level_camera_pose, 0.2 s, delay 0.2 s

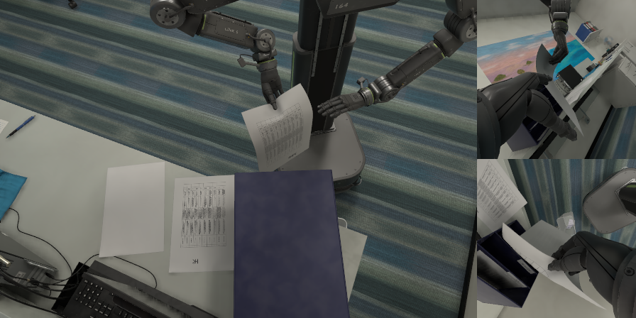R 27 952 648, 27 12 -95, -3 99 12, 0, tips 13 34 106, 18 44 106, 3 40 106, -10 38 102, -23 40 91. L 215 1085 701, -70 65 -28, 61 76 25, 81, tips 13 11 103, 19 -107 95, 3 -111 99, -12 -107 94, -28 -96 80. Camera 1181, -8 89 44, 100 9 0
R507738412527512405497599512000t500500500i500500500m500500500r500500500l500500500 L554771425430565472561576525081t500500500i500500500m500500500r500500500l500500500

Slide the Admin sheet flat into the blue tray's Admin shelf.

Rt501511497i499494498m501497499 Lm500501500l500500501
